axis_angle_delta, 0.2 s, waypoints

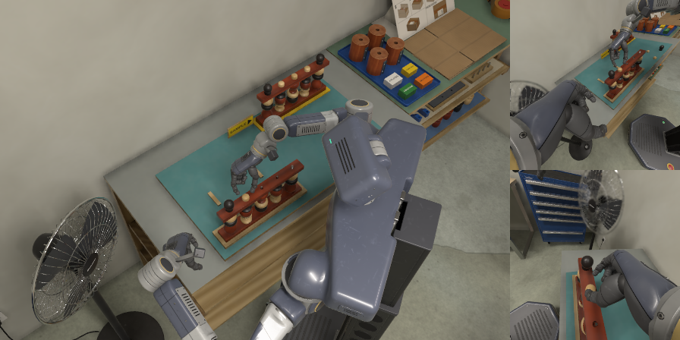R 393 -139 243, -21 35 -91, 86 51 0, 19, tips 15 23 124, 15 71 126, 7 43 74, -10 41 66, -22 39 59. L 405 177 355, -33 -24 -91, -57 82 -1, 35, tips 15 -13 124, 15 -82 125, 6 -43 74, -10 -40 66, -21 -39 60. Base. Camera 31 686 1650, 21 -53 -82, -93 -38 1

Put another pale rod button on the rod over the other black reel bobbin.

right position: 0.0 0.0 0.0; gripper: 1.9; thumb: 0.0 0.0 0.0; index: 0.0 0.0 0.0; middle: 0.0 0.0 0.0; ring: 0.0 0.0 0.0; little: 0.0 0.0 0.0
left position: 0.0 0.0 0.0; gripper: 3.5; thumb: 0.0 0.1 0.0; index: 0.0 0.0 0.0; middle: 0.0 0.0 0.0; ring: 0.0 0.0 0.0; little: 0.0 0.0 0.0
base: 0.0 0.0 -0.7
